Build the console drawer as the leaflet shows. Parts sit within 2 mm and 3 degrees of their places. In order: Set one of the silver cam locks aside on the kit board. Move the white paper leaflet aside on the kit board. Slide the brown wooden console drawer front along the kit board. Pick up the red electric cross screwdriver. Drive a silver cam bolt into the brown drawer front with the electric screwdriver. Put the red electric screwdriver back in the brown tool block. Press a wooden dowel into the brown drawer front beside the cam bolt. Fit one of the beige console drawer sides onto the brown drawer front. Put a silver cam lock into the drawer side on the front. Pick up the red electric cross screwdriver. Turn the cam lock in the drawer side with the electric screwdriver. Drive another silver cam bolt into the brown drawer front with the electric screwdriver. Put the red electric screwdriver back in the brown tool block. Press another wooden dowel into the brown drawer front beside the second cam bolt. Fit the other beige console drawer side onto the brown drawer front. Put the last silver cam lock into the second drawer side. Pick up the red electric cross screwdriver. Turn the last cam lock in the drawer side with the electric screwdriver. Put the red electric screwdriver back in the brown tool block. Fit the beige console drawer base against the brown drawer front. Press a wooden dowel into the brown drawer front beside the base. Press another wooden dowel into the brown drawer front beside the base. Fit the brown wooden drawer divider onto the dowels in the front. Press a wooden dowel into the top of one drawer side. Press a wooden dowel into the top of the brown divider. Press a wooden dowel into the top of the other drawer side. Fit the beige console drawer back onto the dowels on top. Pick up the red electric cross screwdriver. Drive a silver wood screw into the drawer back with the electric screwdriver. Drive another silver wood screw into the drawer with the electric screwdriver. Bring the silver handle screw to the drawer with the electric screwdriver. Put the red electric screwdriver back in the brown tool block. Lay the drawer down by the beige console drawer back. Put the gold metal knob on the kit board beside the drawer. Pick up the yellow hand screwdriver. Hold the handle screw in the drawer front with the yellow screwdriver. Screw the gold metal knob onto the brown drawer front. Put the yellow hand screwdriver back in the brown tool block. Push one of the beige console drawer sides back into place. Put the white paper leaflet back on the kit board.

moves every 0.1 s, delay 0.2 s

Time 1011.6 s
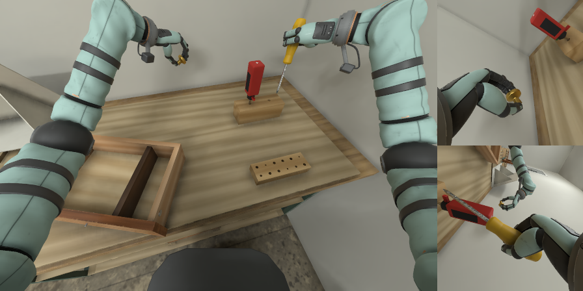C553 R548545378475554581404474487000t511532603i516546604m504541603e598568291 L466560386508591540421530447021t513477604i520444605m505444605e417565302 E500542

R494495493486510503500 L510504491506516504500
R493495492485510503500 L510507491506517504500
R494496491485510504500 L509509492505517504500
R494496491485509504500 L508510492505515504500t502482495i498510497m500508498
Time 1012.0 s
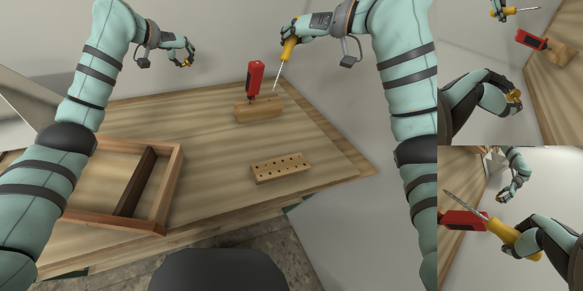C553 R545544375483567572405469506000t511532603i516546604m504541603e600564291 L471562383512588545410529468021t513477604i520444605m505444605e418566302 E500542

R494497491485509503500 L508510492504513504500
R493497490485510503500 L506508494503511503500
R494498489485510504500 L503504496502506501500
R494499488485510504500
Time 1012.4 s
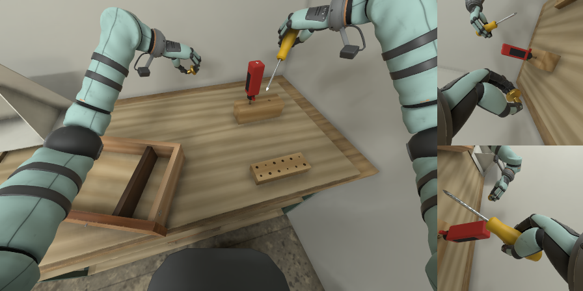C553 R543544372488581557409468527000t511532603i516546604m504541603e601557292 L475566381517586548404525490021t513477604i519444605m506443605e419569302 E500542

R494499487485510503500
R494499486485510503500
R494501485485510504500
R494502483485510504500
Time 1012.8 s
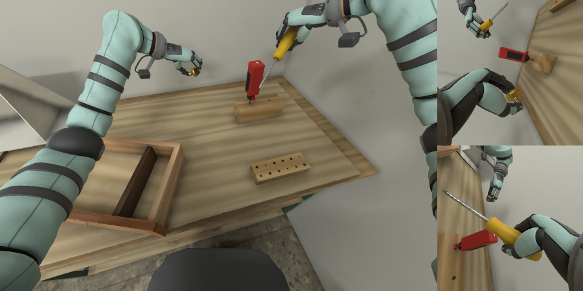C553 R540545365491593536418473551000t511532603i516546604m504541603e602550292 L475567380518586548403524494021t513477604i519444605m506443605e420570302 E500542

R495502482485510503500
R494504480485510503500
R494505478485510504500
R495507475485510504500
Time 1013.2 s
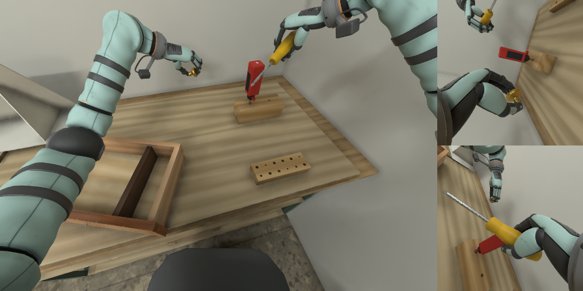C553 R538547359491598518427481566000t510532603i516546604m504541603e603546291 L475567380518586548403524494021t513477604i519444605m506443605e420570302 E500542

R495508472485510503500
R495509471486509503500
R496508476488507503500
R497506482491505502500
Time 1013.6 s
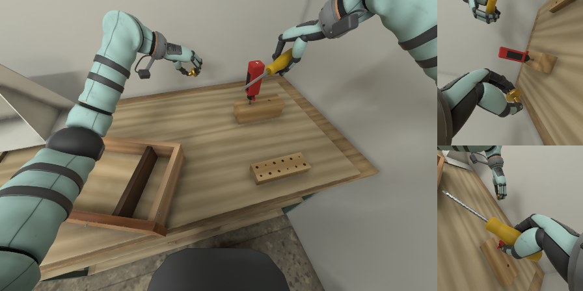C553 R536552345486599496441495580000t510532603i516546604m504541603e607542287 L475567380518586548403524494021t513477604i519444605m506443605e420570302 E500542

R498503490495503501500
R499499496
hold
hold
